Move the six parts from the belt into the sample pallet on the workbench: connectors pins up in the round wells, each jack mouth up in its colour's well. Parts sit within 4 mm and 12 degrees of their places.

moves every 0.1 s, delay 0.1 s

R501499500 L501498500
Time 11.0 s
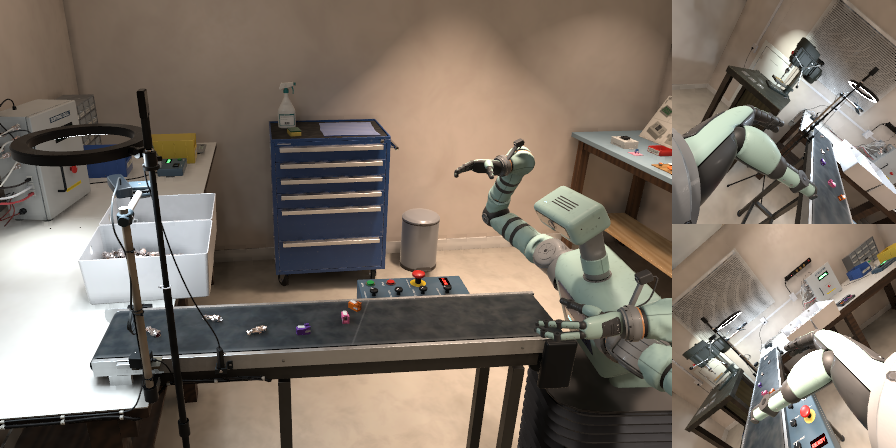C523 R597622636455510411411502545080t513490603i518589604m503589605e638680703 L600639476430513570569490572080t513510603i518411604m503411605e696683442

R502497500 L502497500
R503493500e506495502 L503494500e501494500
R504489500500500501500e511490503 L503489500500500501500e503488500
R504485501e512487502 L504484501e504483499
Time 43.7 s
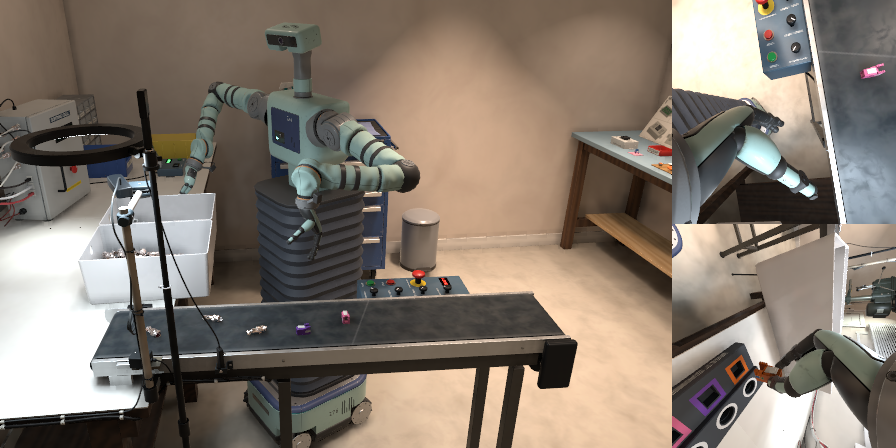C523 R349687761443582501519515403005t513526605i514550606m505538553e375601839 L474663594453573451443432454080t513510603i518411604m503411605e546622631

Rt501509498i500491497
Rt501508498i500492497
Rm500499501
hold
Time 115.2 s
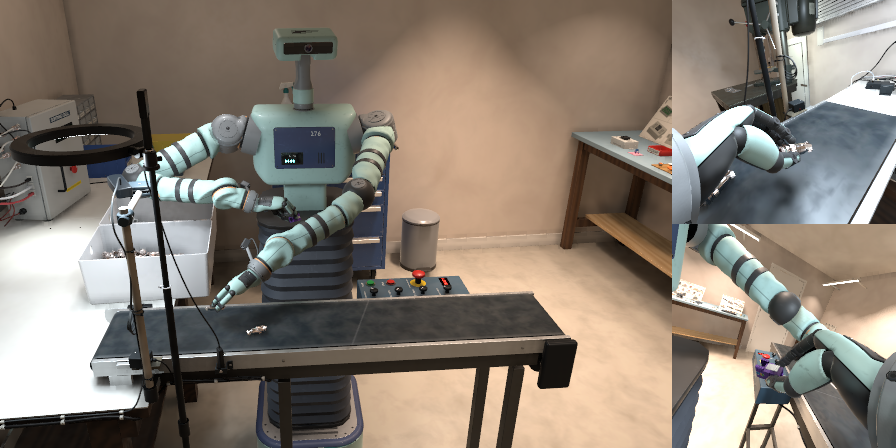C523 R466652623557576531580455461005t515526604i514550605m505538553e353628639 L426678550435576500523520595010t513473604i520451605m505449605e514631618

L532456503486507498500i498508497m499511495e548490491
L533456503485507498500e546492496
L534457501486505499500e542491499
L535458500487503499500
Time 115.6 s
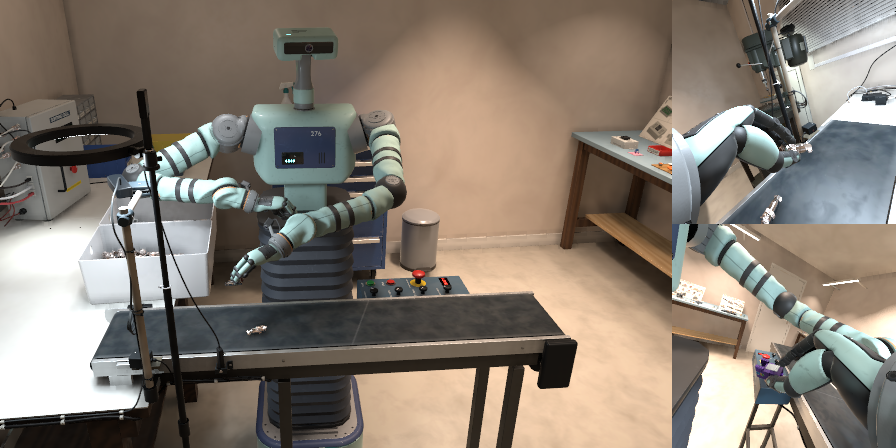C523 R466652623557576531580455461005t515526604i514550605m505538553e353628639 L440659550437577489533539586009t514472604i519452605m505449605e535628614

L534460499490501500500
L532464498493500502500
L526472498495499503500
L517482499
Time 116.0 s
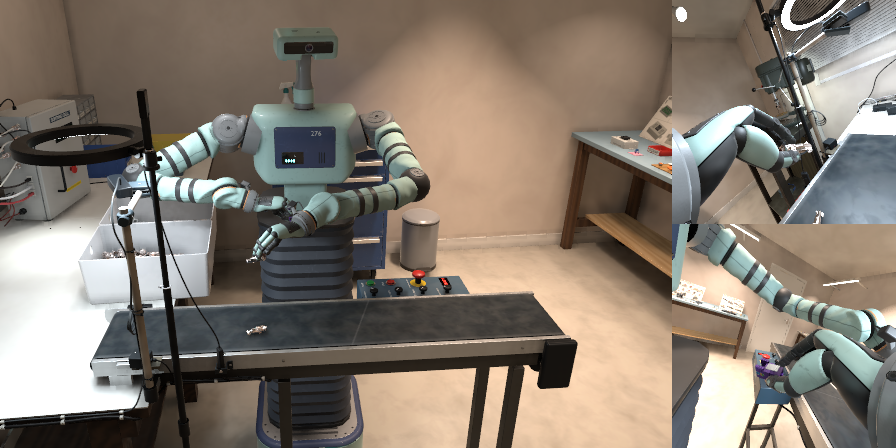C523 R466652623557576531580455461005t515526604i514550605m505538553e353628639 L454643549436574479533551579009t514472604i519452605m504449605e551623615

L508490500t501484494i499506498m500509496
Lt501487496i499505498m500507497
hold
hold
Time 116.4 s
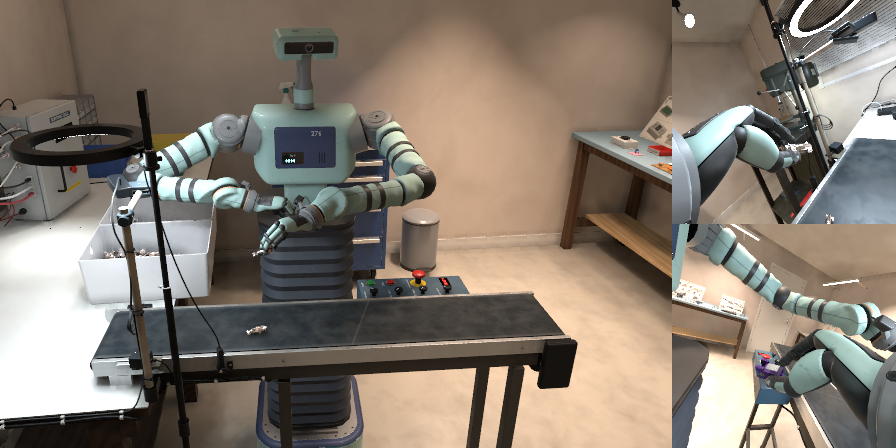C523 R466652623557576531580455461005t515526604i514550605m505538553e353628639 L457640548436573478532552579010t514473604i519451605m504449605e555621616

hold
hold
B498499496
B495496489
B492494481
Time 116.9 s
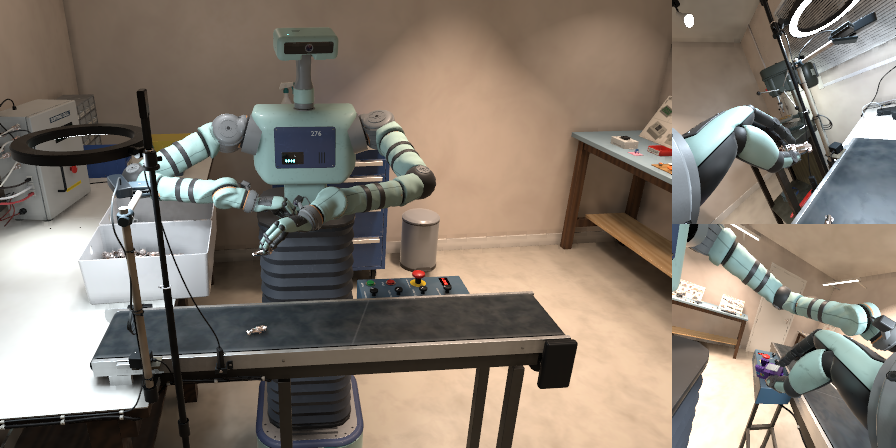C523 R466652623557576531580455461005t515526604i514550605m505538553e352628640 L456640548435573478532552579010t514473605i519451605m504449605e554621616

B488491473
B484489466
B481487459
B477485452
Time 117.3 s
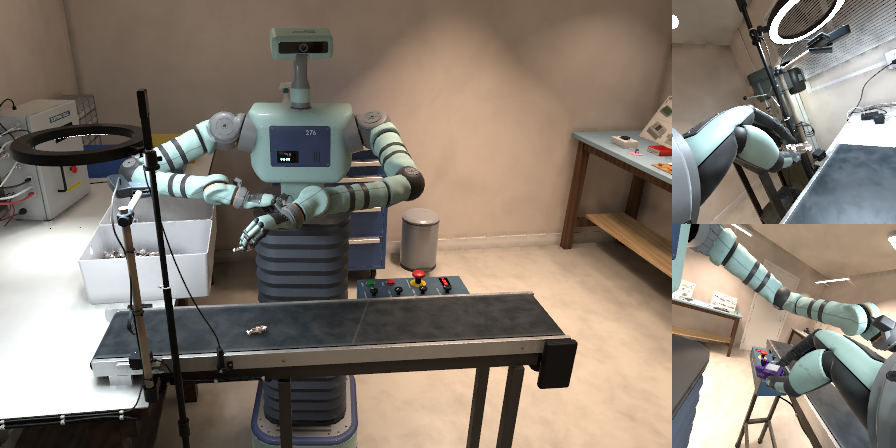C523 R455652630560576525576455453005t515526604i514550605m505538553e342628661 L438640556434573484540552576010t514473605i519451605m504449605e540621614

B474483445
B472481439
B470480435
Lt500487495 B467479430
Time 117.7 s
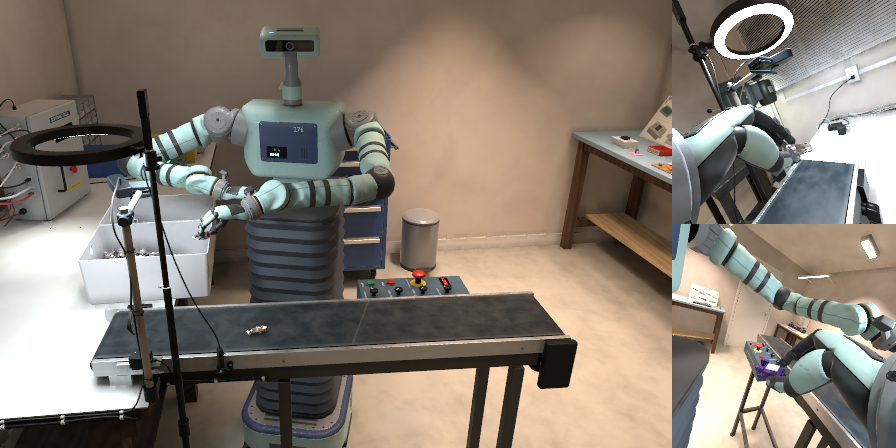C523 R439652643563576516568455443005t515526604i514550605m505538553e333628687 L412640572432573494550552569010t514473605i519451605m504449605e523621614

B465477426
B464477424
B463476421
B462476419
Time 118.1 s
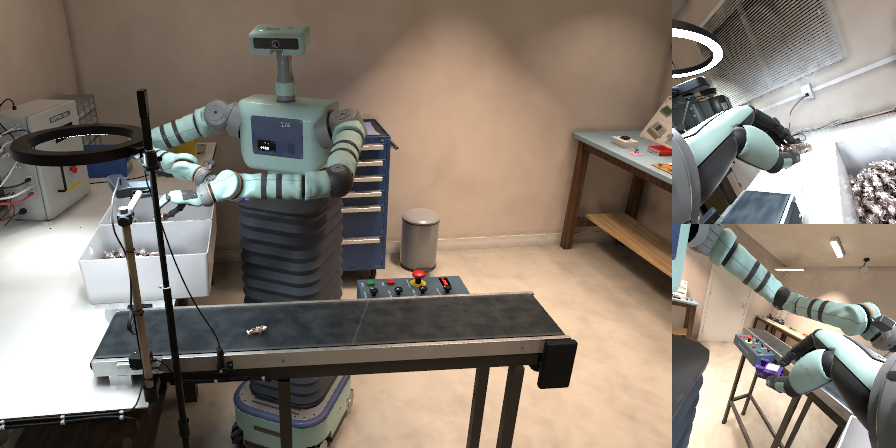C523 R419652666565576501554455429005t515526604i514550605m505538553e326628733 L376640604433573510565552556010t513473604i519451605m504449605e495621620

B461476419
B461475419
B462476419
B463477421
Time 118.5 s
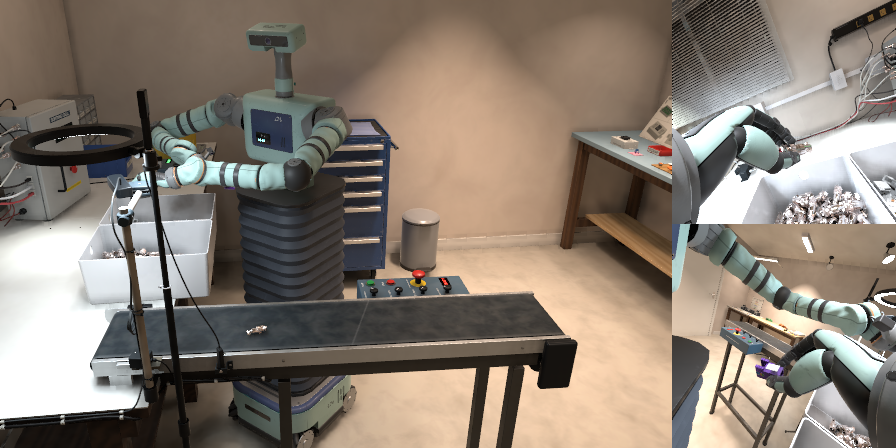C523 R404652697563576485534455418005t515526604i514550605m505538553e331628785 L347640647437573526576552538010t513473604i519451605m504449605e466621633

B464477423
Rt499515495 B465477426
B467478429
B469480434
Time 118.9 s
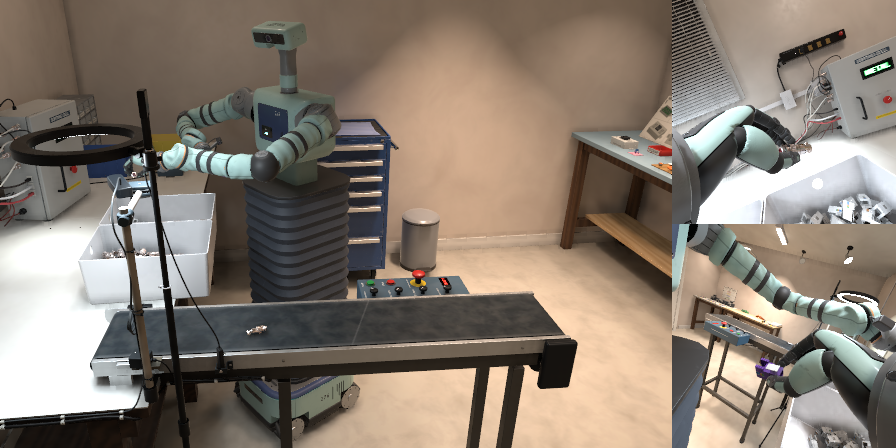C523 R397652733557576469511455411005t514526604i514550605m505538553e352628841 L329640699446573542584552516010t513473604i519451605m504449605e438621657

B472482440
Rt503515495 B474483445
B477485451
B481487458
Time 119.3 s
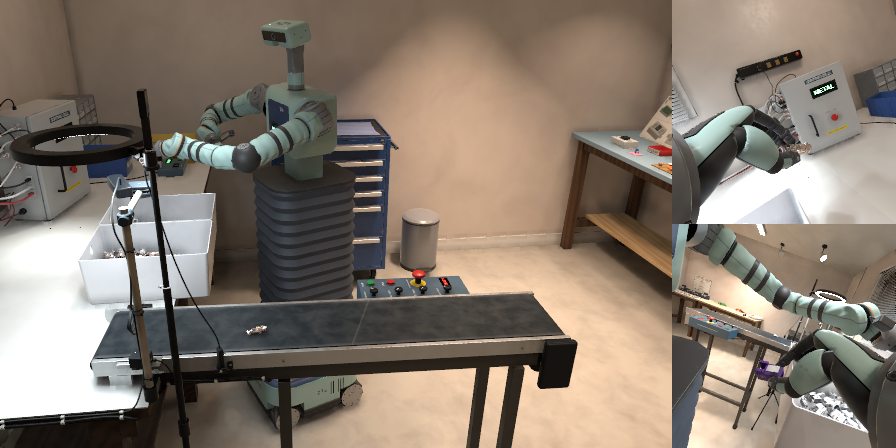C523 R397652755551576460497455411005t512526604i514550605m505538553e367628864 L325640733454573550585552503010t513473604i519451605m504449605e427621670

B484489465
B487491473
B491493481
B495496488
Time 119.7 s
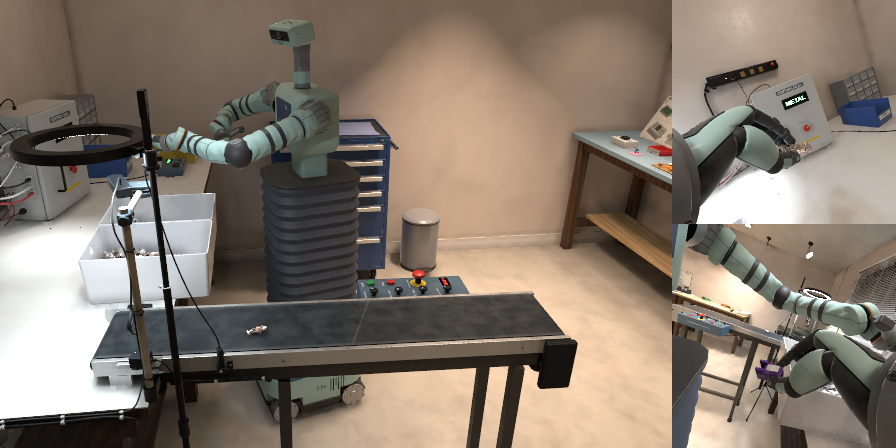C523 R400652770546576454487455412005t513526604i514550605m505538553e382628882 L326640756459573555585552493010t513473604i519451605m504449605e420621683

L501499498
hold
hold
hold
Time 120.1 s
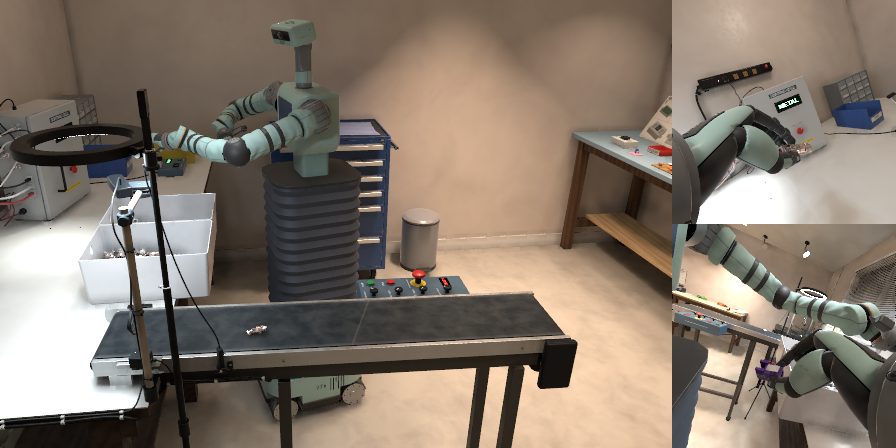C523 R400652773545576453485455412005t513526604i514550605m505538553e385628885 L326640760461573556585552491010t513473604i519451605m504449605e419621685

L503498501500500501500
hold
L502498501
Rt503515495
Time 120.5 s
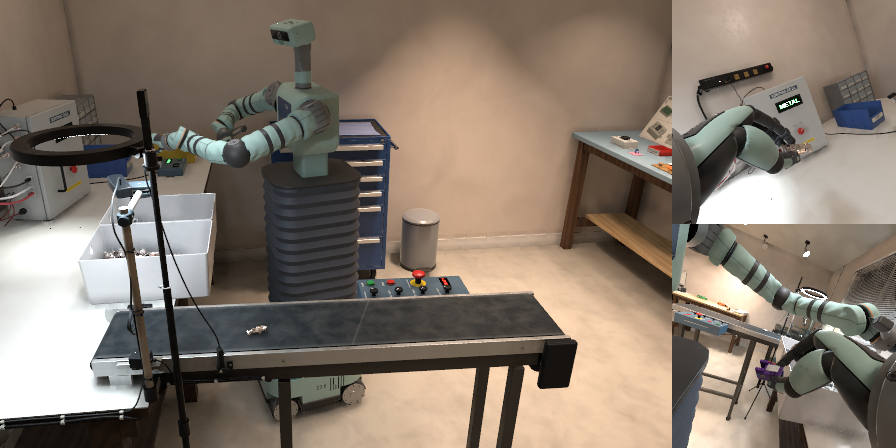C523 R400652773545576453485455412005t513526604i514550605m505538553e385628886 L326640760460573556584553491010t513473604i519451605m504449605e419622685

hold
hold
hold
hold
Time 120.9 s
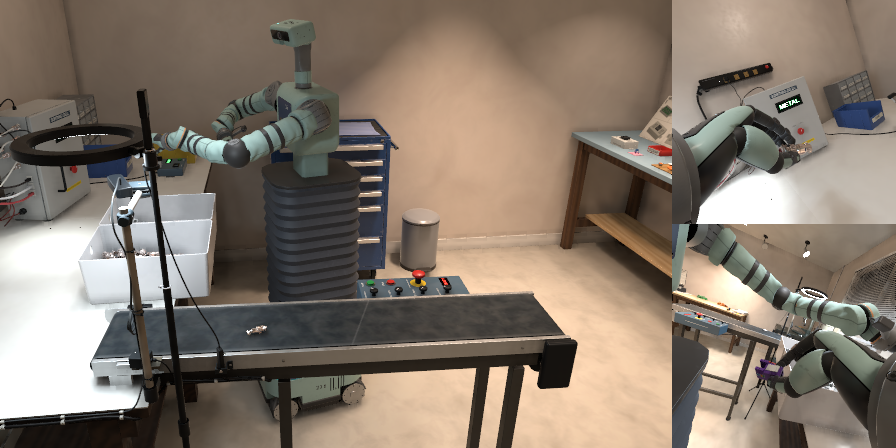C523 R400652772546576453485455412005t513526604i514550605m505538553e385628886 L326640760460573556584553492010t513473604i519451605m504449605e419622685

L502504503496500499500
L502511507491501497500
L502521512484502496500
L502529515478503495500t500485495i499506498m501508496
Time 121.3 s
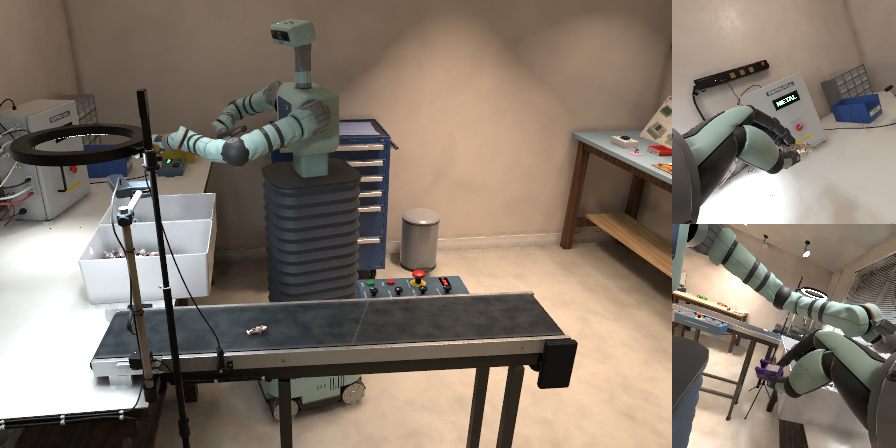C523 R400652772545576453485455412005t513526604i514550605m505538553e385628886 L326644762463579549586549486010t513473604i519451605m504449605e416619688

L503532516474505494500t500483494i499507498m500509496
L504533515473507494500t501481493i499508497m500510495
Rt504515495 L505532513473509495500i499507497
L507531511473511495500
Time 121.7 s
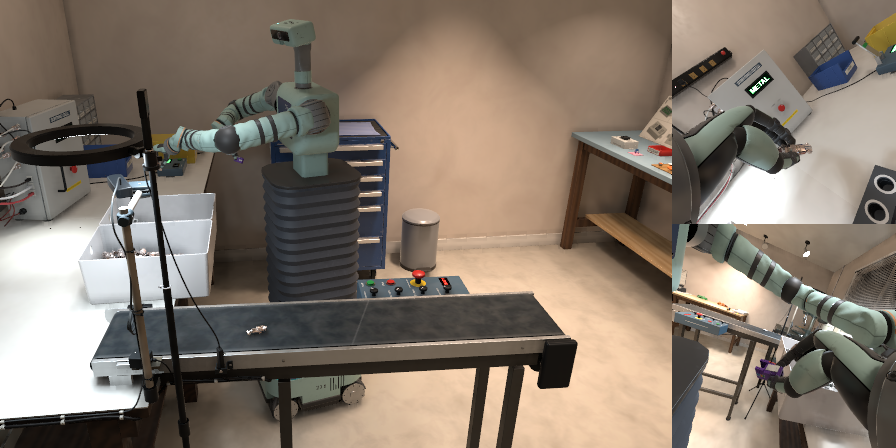C523 R400652772546576453485455412005t513526604i514550605m505538553e385628886 L327659768472593522587535465009t512473604i519452605m505449605e410612697

L507529509474512495500
L507527508475513496500
L507525507476514496500
L507523506479513496500
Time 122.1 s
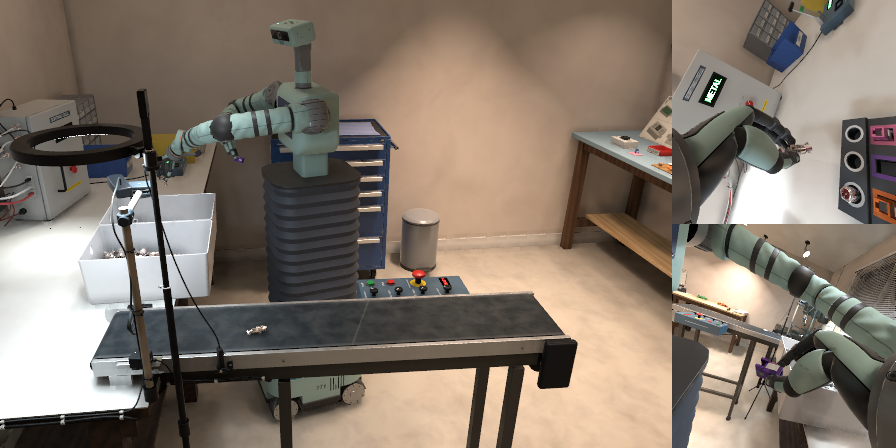C523 R400652772546576453485455412005t516526604i514550605m505538553e385628886 L329673771479597488580510440009t512473604i519452604m505449605e405607711

Rt500515495 L506517504485510497500
L505509502490507498500
L504503500t502483494i499505498m500509496
L503500500499501500500t501486496i499503499m500507497
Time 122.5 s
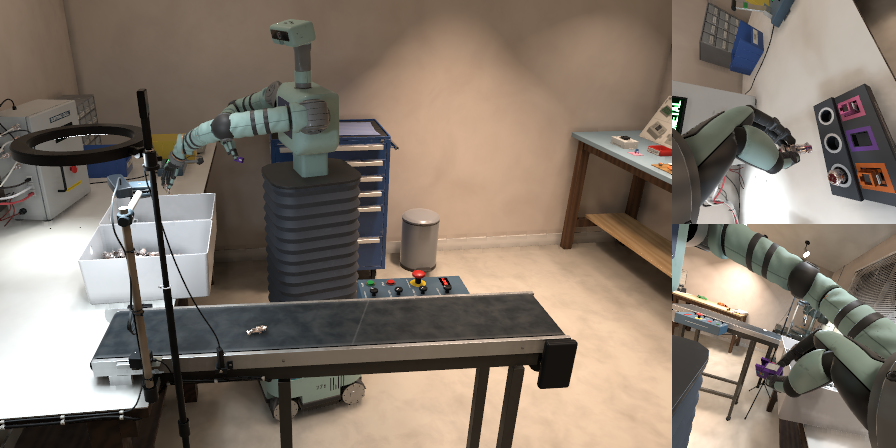C523 R400652773546576453485455412005t515526604i514550605m505538553e385628885 L331681772480592467568489428009t512473604i519452604m505449605e403609721

hold
Li499504499
hold
hold
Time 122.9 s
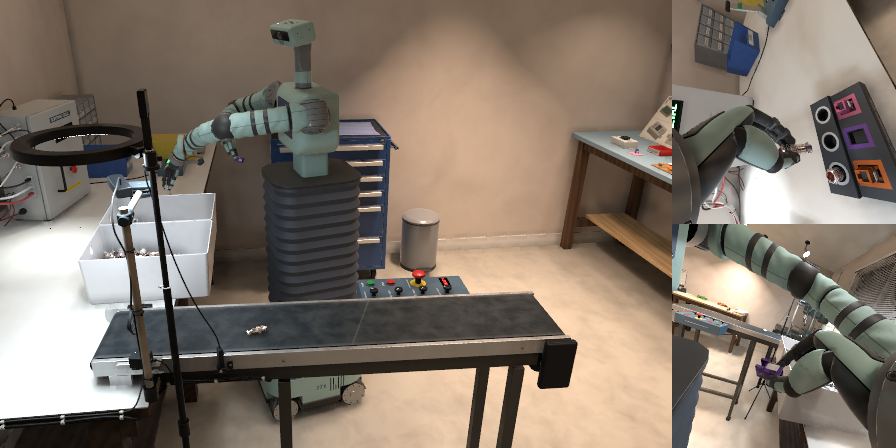C523 R400652772546576453485455412005t515526604i514550605m505538553e385628885 L331682772480592467568489428010t513473604i519451605m506449605e403609721

hold
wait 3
L502498499t502486495
hold
hold
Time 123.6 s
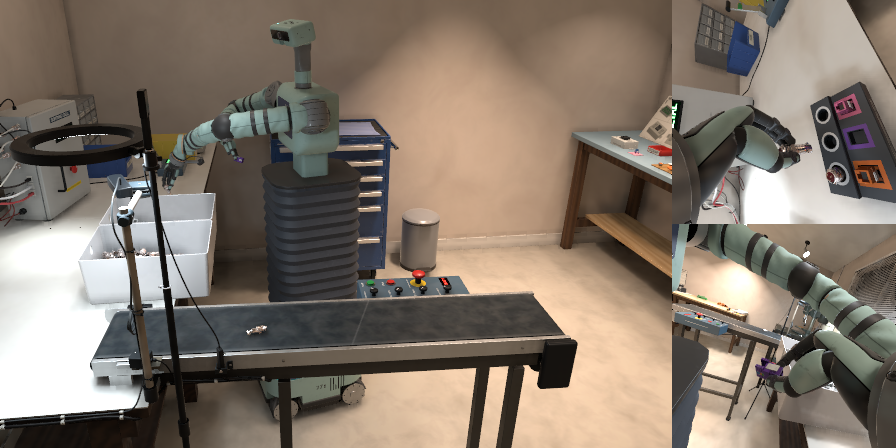C523 R400652772546576453485455412005t515526604i514550605m505538553e385628885 L332682772480592467568489428010t513473604i519451605m506449605e403609721

L501498499
L502499499
L503503501499500500500
L503506502499499500500
L502509502
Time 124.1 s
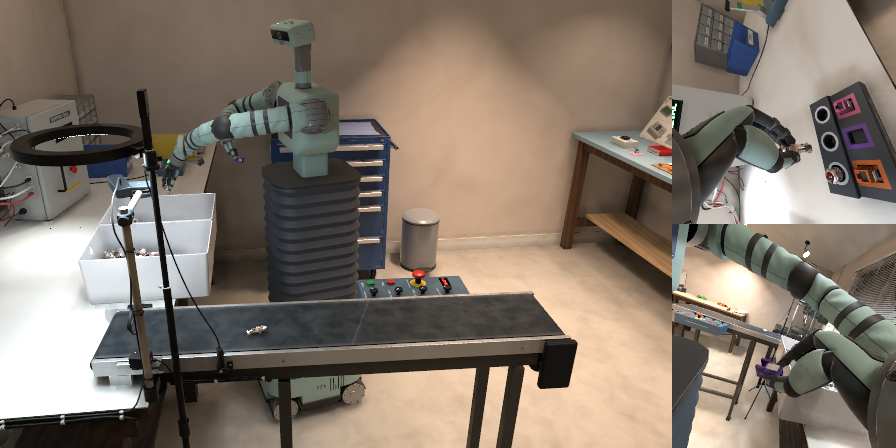C523 R400652772546576453485455412005t515526604i514550605m505538553e385628885 L332683773480592466568488428010t513473604i519451605m506449605e403610723

L502512502499499501500e501507509
L503513502
L502512500499499501500
L503510500499499503500
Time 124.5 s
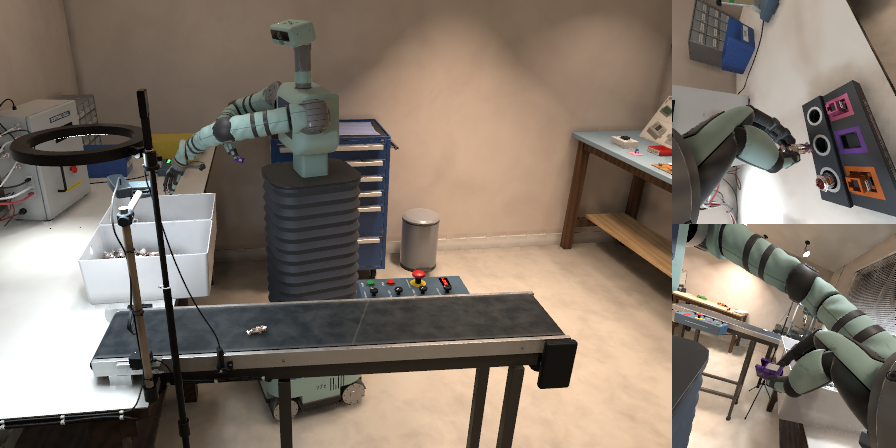C523 R400652772546576453485455412005t515526604i514550605m505538553e385628885 L332689774480591465570488429010t513473604i519451605m506449605e404614726

L504507500499500505500
Rt499515495 L505505500499500507500
L505504499499500507500
L505504499499500507500
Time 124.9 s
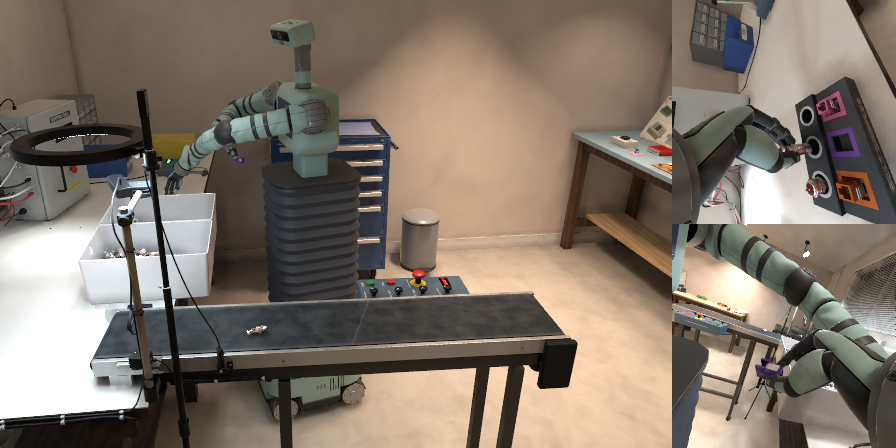C523 R400652772546576453485455412005t514526604i514550605m505538553e385628885 L333693774473589463571493430010t513473604i519451605m506449605e404616725

L504504500499500507500
L504504500500500506500
Rt502514495 L504503500500500506500e501505500
L504504500499500506500
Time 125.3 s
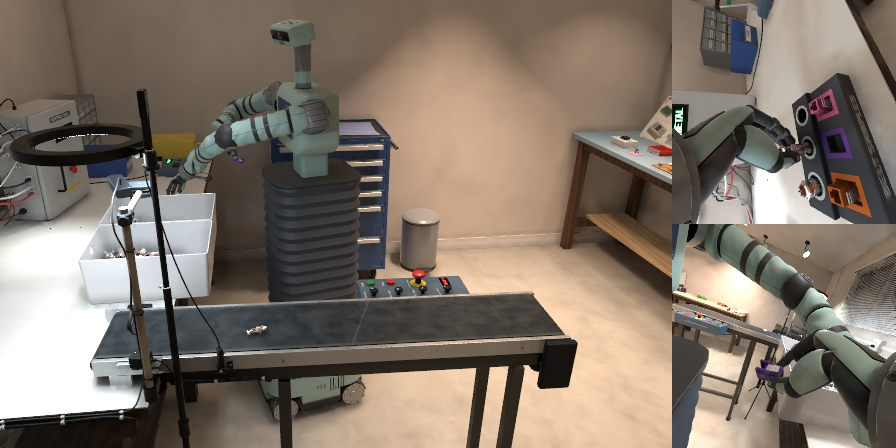C523 R400652772546576453485455412005t512526604i514550605m505538553e385628885 L334695774464586462571499430010t513473604i519451605m506449605e405619724

L503505499499501505500
L503505499
Rt503515496 L502504500500500502500
L502504500
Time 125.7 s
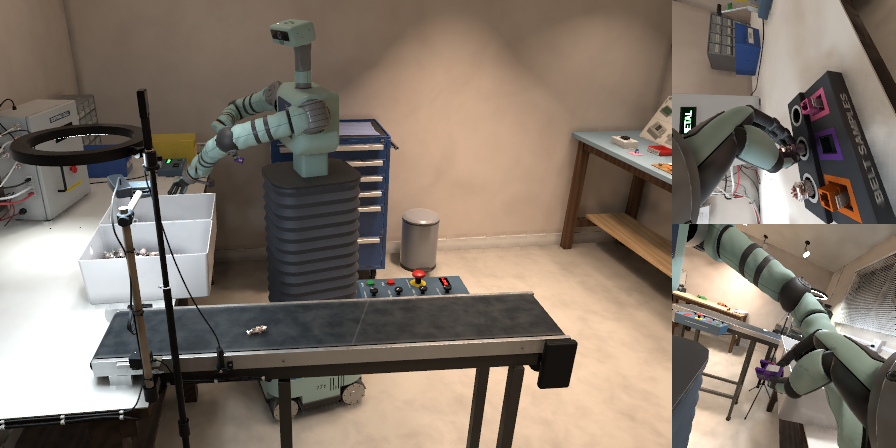C523 R400652772546576453485455412005t513526604i514550605m505538553e385628885 L334697774459583462571502429010t513473604i519451605m506449605e406621723

L501502499
hold
hold
Lt503486495
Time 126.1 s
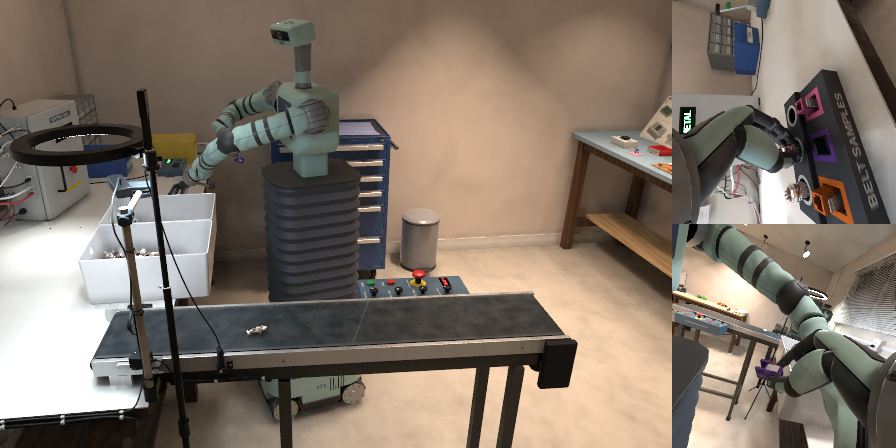C523 R400652772546576453485455412005t514526605i514550605m505538553e385628885 L334699774459583462571503429010t513473604i519451605m506449605e406623724

hold
Lt502490497i499504499m499506498
Lt500497499i500502499m500502499
Lt498501500i500500499m500499500
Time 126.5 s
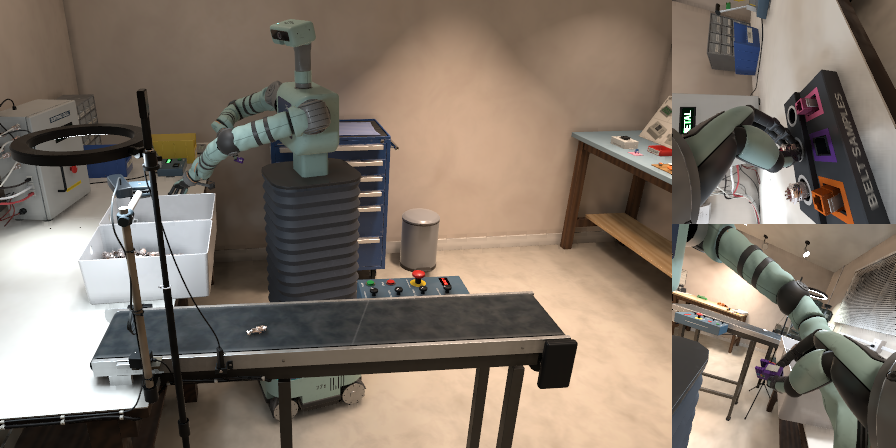C523 R400652772546576453485455412005t514526605i514550605m505538553e385628885 L334699774459583462571503429010t515473604i519451605m506449605e406623724

Lt498502500i500499500m500498500
Lt499502500i500498500m500498500
Lt500502500i500497501m500498500
Lt500505500i500493500m500495500
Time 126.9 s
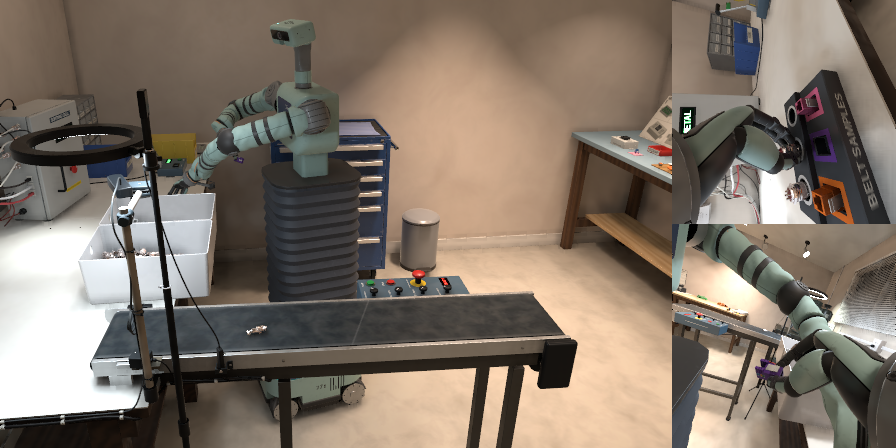C523 R400652772546576453485455412005t514526605i514550605m505538553e385628885 L334699774459583462571503429015t513475604i520449605m506446606e406623724

Lt500510500i500488500m500490500
Li500489500
hold
Lt499503500
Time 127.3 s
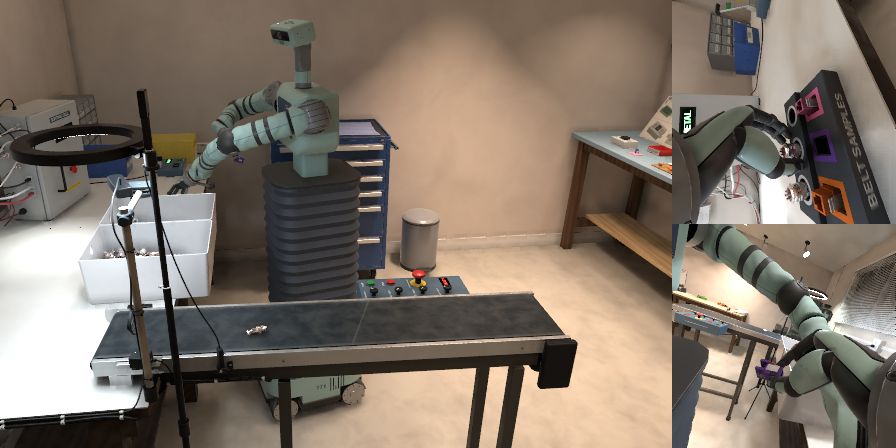C523 R400652772546576453485455412005t514526605i514550605m505538553e385628885 L334699774459583462571503429033t513484605i520438605m506438606e406623724

hold
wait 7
Rt503515495 L502496500
L503493501
L505487502501499500500
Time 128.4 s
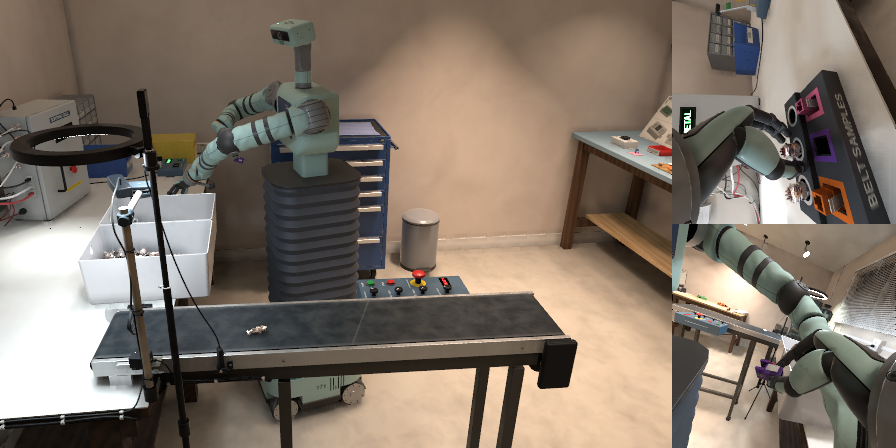C523 R400652772546576453485455412005t514526605i514550605m505538553e385628885 L334698774458583462571503429036t512486605i520437605m506436606e406622723

R501500499500500501500 L505481500502499500500
R496504499501500504500 L501474491507496500500
R489510499503500509500 L496468480514493500500
R477520498506499517500 L489465467520490501500e505486458
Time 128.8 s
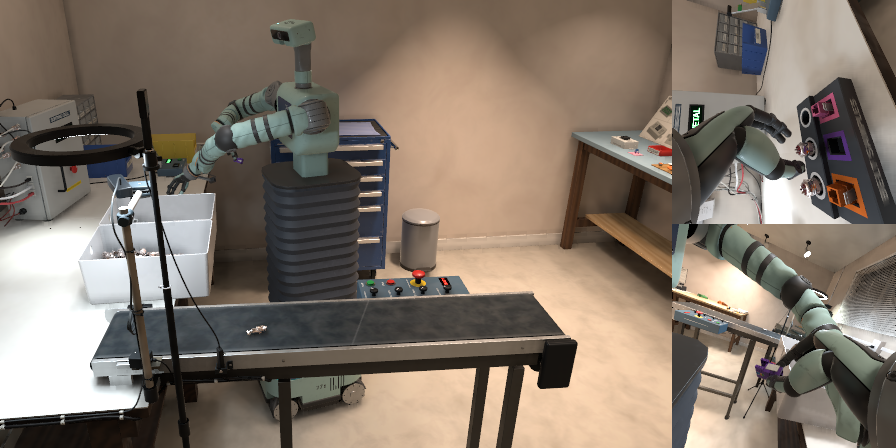C523 R398654773542578454487455411005t515526605i514550605m505538553e384628885 L335689772460585467574508433036t512486605i520437605m506436606e406617714

R468528497508498524500 L485462457524488503500
R462533498509498527500 L484460453526487504500
R460534499511498529500 L486460452525486505500
R459533500512498529500 L488461451524485507500
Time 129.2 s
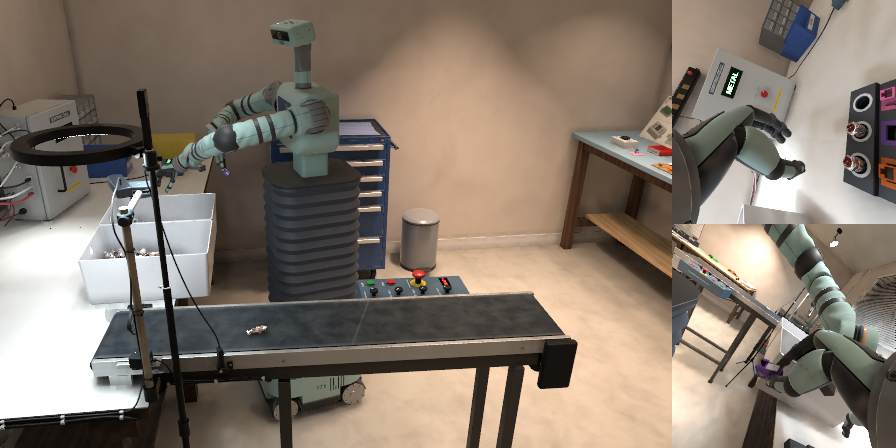C523 R385665772517592464502463407005t515526605i514550605m505538553e382629882 L329675758461591488582529451036t512486605i520437605m506436606e410614698

R458532500513498529500 L489463450523484508500
R457532499514499529500 L489467448523483507500e523510470
R456532499515500528500 L490471446522482507500e522511476
R457530500516501526500 L491476445520482506500e521514481
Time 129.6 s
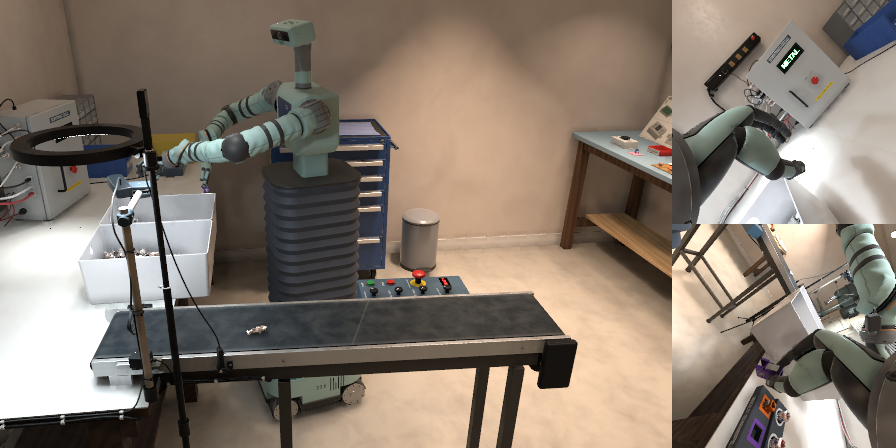C523 R364681773477596482517486403005t515526605i514550605m505538553e378632874 L323659737452587510586549486036t512486605i520437605m506436606e420617682

R460526500516502524500 L493481448518482506500e518514486
R470520500512502518500 L496488461514486504500
R481511501508502511500 L498492474509491503500
R492504501504501506500 L499495488
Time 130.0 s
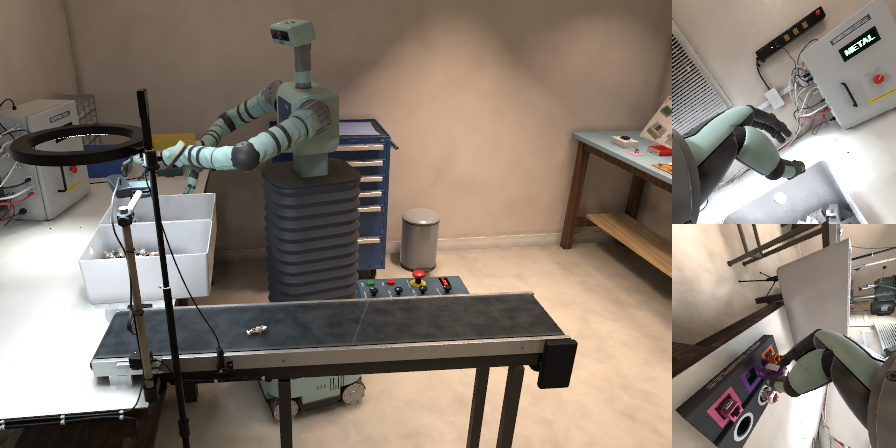C523 R346693773447585502516513402005t515526605i514550605m505538553e377638865 L319651716442579520582554521036t512486605i520437605m506436606e428621675

R499500501
hold
L501499500
hold
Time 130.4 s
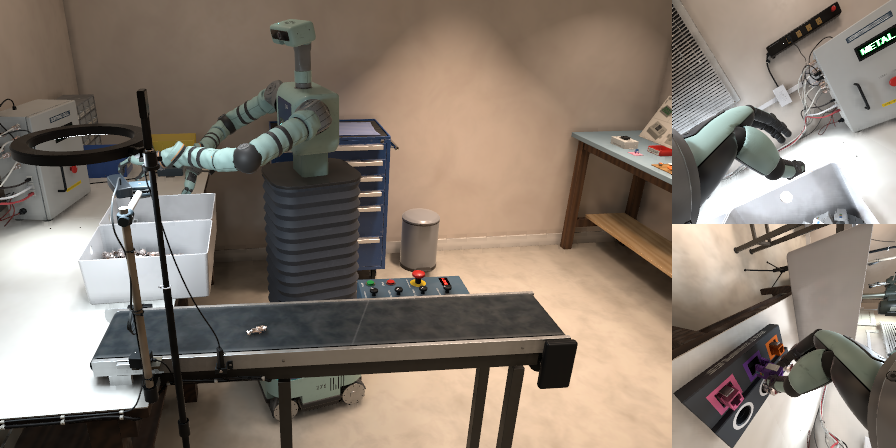C523 R343694774442582506515517403005t515526605i514550605m505538553e377639864 L319650713440578520580554526036t512486605i520437605m506436606e429622674

hold
hold
R500499500t500515495 L501499501
hold
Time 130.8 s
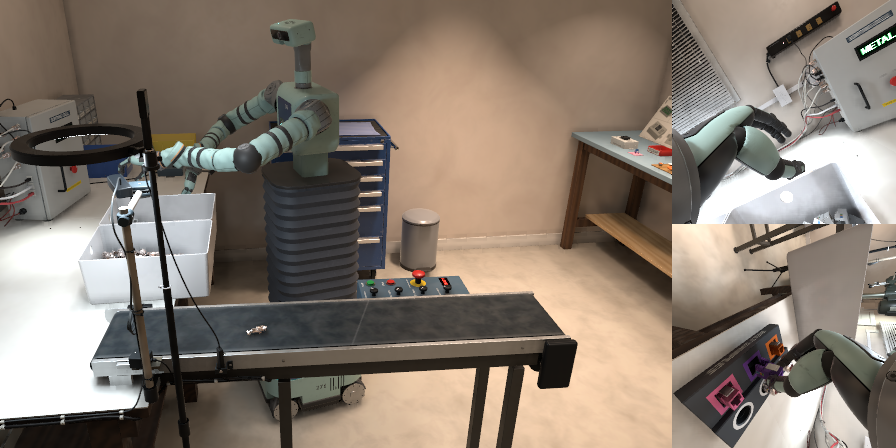C523 R343694774442582506515517403005t515526605i514550605m505538553e377639864 L318650712440578520580554526036t512486605i520437605m506436606e429622674

hold
hold
hold
hold
hold
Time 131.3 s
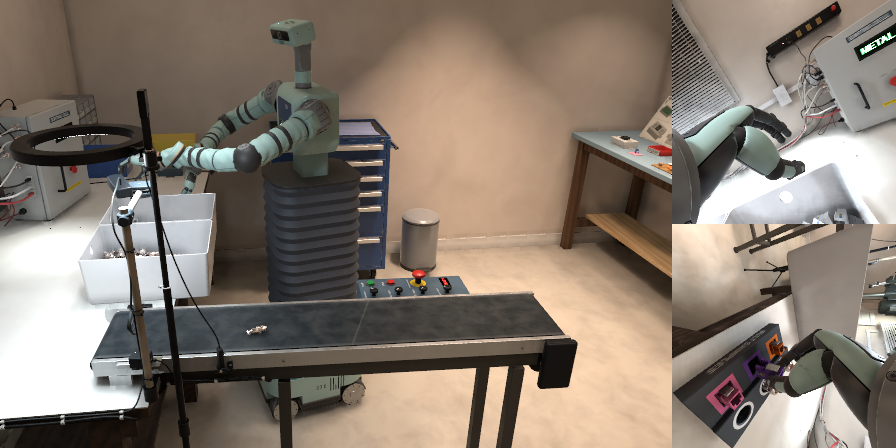C523 R343695774442582506515517403005t514526605i514550605m505538553e377639863 L318650713440578520580554526036t512486605i520437605m506436606e428623674

R502501500500501505500
R502504499499501509500
R502504499499500507500
R502503499499500503500
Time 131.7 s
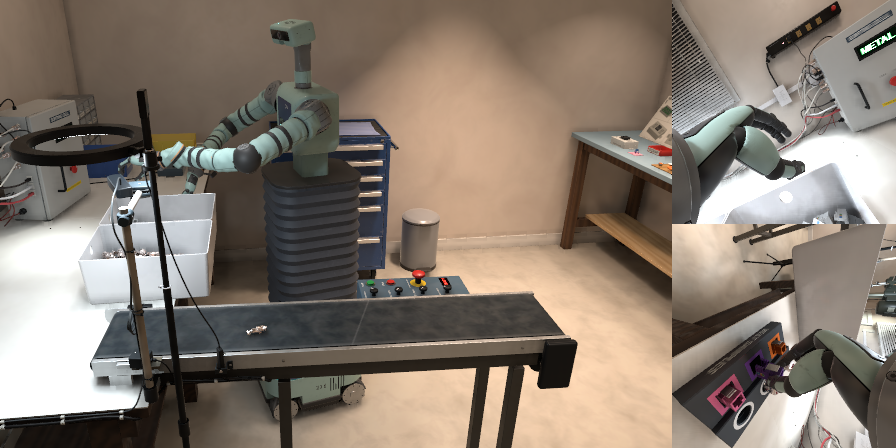C523 R343696773436576505512517402005t514526605i514550605m505538553e379643864 L318650713440578520580554526036t512486605i520437605m506436606e428623674

R501503500
R500502499
R499500498
R498499497
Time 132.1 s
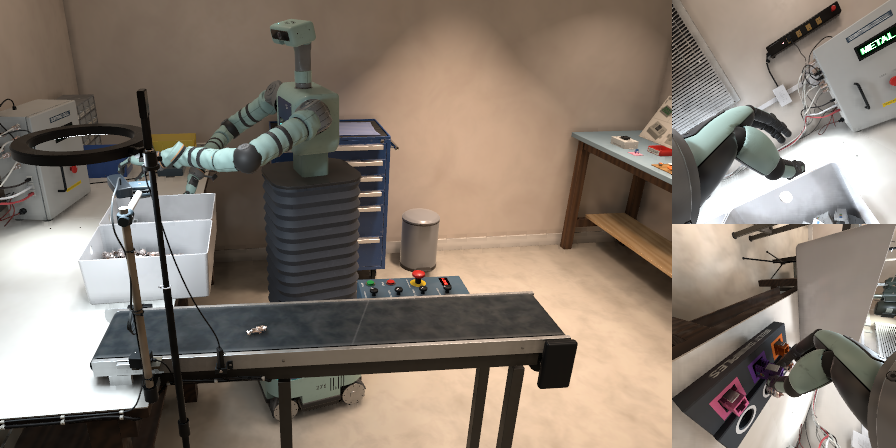C523 R343698773435576505512517402005t514526605i514550605m505538553e380644863 L318650713440578520580554526036t512486605i520437605m506436606e428623674

R500500499497500503500
R503502502494500505500
R504502504491500507500
R504503504490500508500
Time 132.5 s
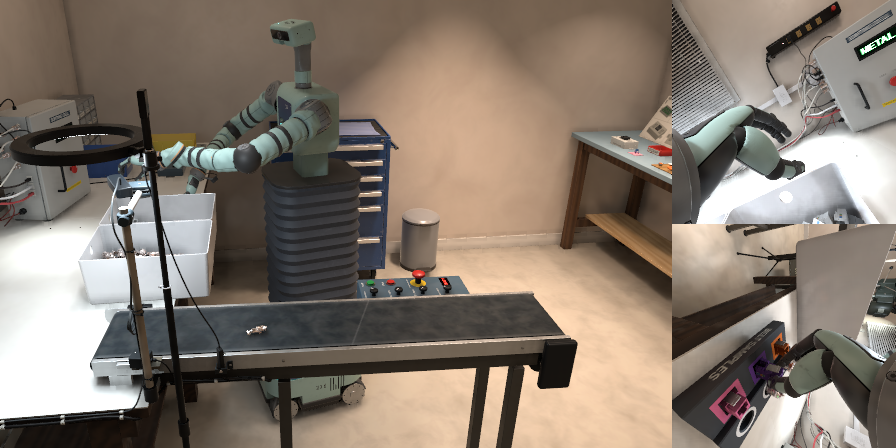C523 R342698773432573501511512401005t513526605i515550605m505538553e382646864 L318650713440578520580554526036t512486605i520437605m506436606e428623674

R504504504491500508500
R504504503492500506500
R502504502496500504500
R501503501499500502500
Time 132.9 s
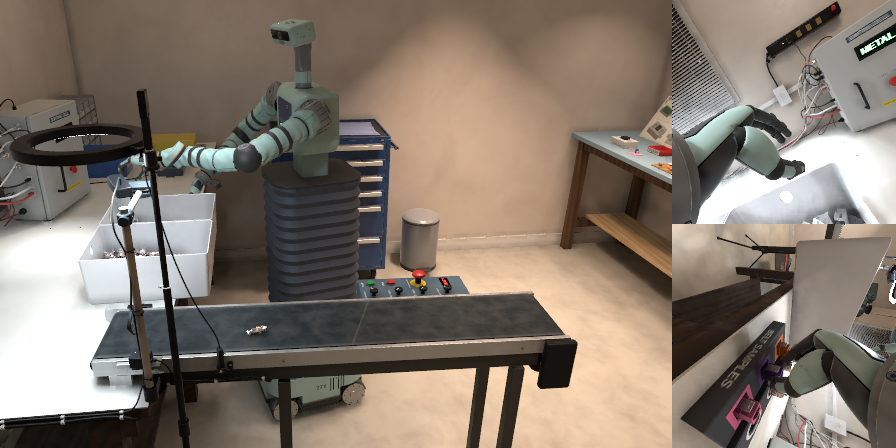C523 R344700774425566492511500401005t513526605i515550605m505538553e391653869 L318650713440578520580554526036t512486605i520437605m506436606e428623674

hold
hold
hold
Rt501508498i500493498
Rt500501500i500499500
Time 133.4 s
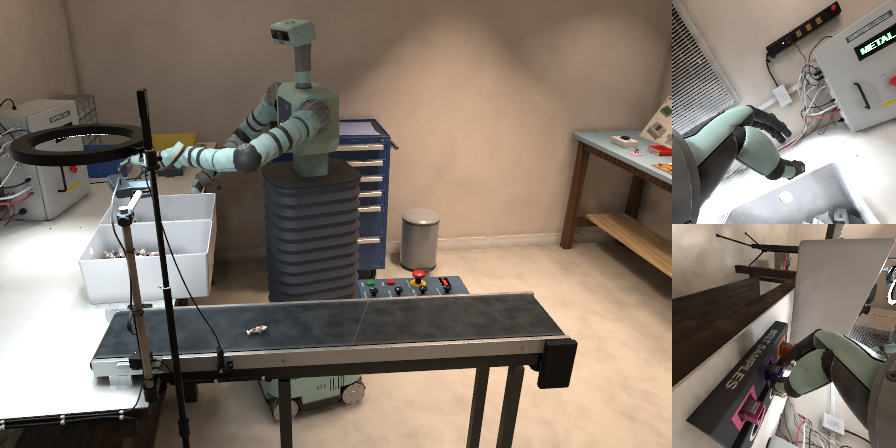C523 R343701774425565492511500401005t513526605i515550605m505538553e392655869 L318650713440578520580554526036t512486605i520437605m506436606e428623674

Rt500499500i500501500
Rt500498500i500501500
Rt500498500i500502500
Rt500497500i500503500
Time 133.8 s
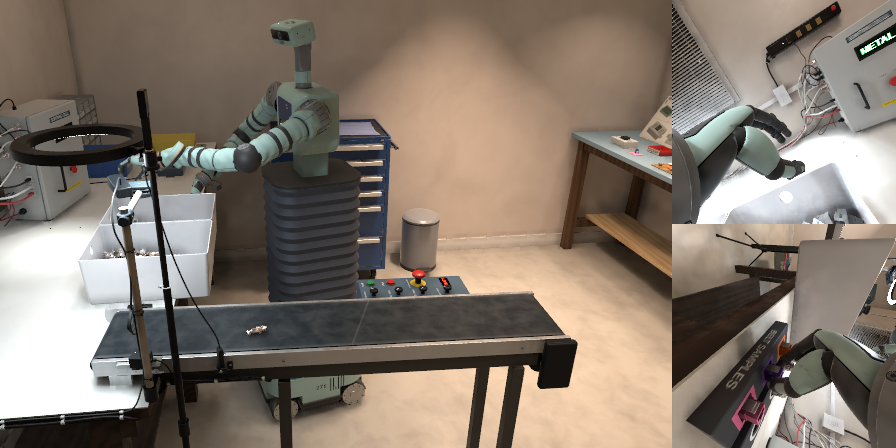C523 R343701774425565492511500401009t513524605i514552605m505538553e392655869 L318650713440578520580554526036t512486605i520437605m506436606e428623674

Rt500493500i500508500m500499504
Rt500494500i499508500m500498506
Rm500499507
Rm500500506
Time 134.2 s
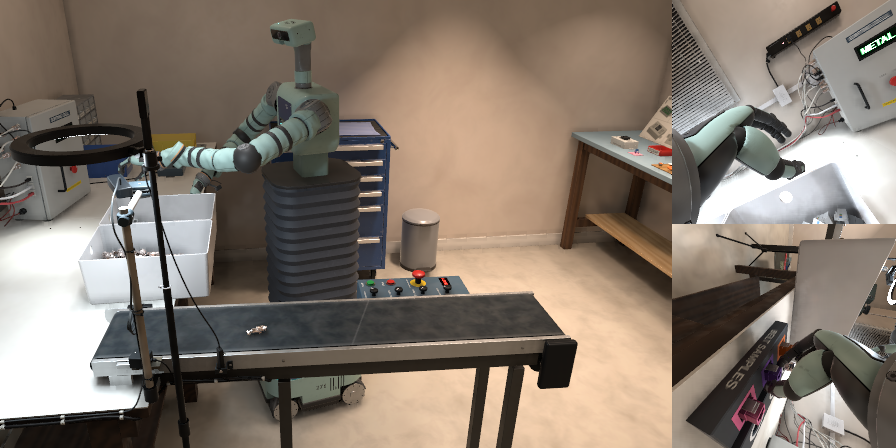C523 R343701774425565492511500401016t513519605i514558605m505537556e392655869 L318650713440578520580554526036t512486605i520437605m506436606e428623674

hold
hold
Rm500500501
Rm500500501
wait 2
R502497500
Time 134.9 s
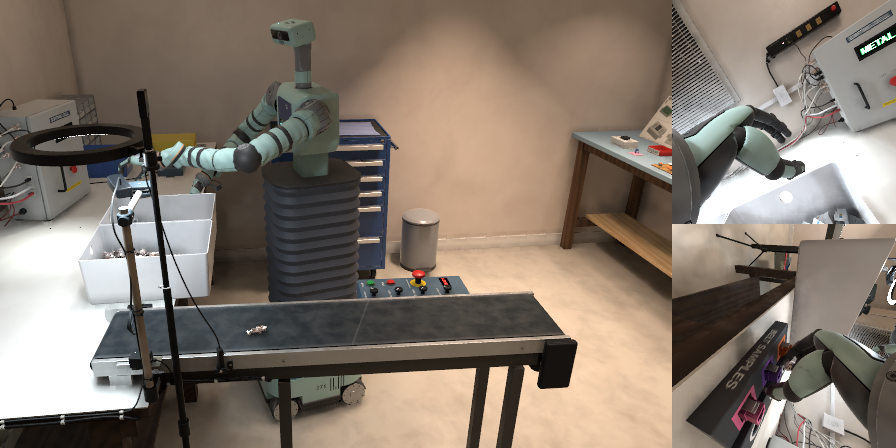C523 R343701774425565492511500401019t513517605i513561605m505537562e392655869 L318650713440578520580554526036t512486605i520437605m506436606e428623674

R502495500
R504491501
R507484502499500500500
R506475505496502499500
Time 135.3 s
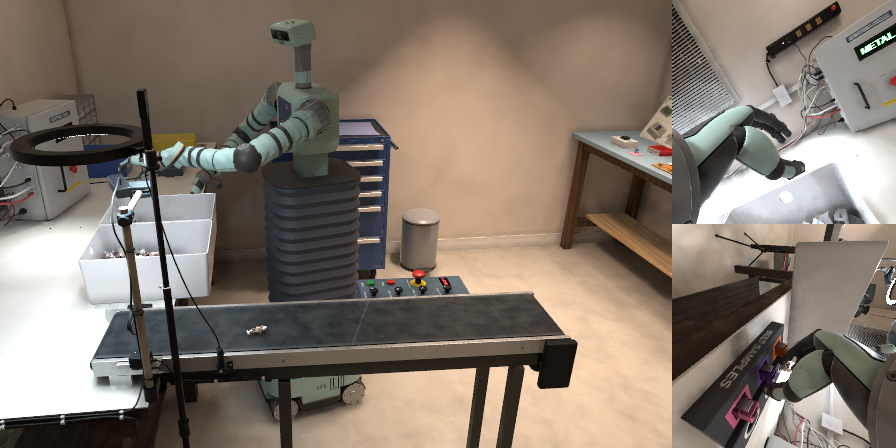C523 R345698774425565492511500401019t513517605i513561605m505537562e392654870 L318650713440578520580554526036t512486605i520437605m506436606e428623674

R502466509492505498500
R495458514488508497500
R488452519485510496500
R484449522485509497500
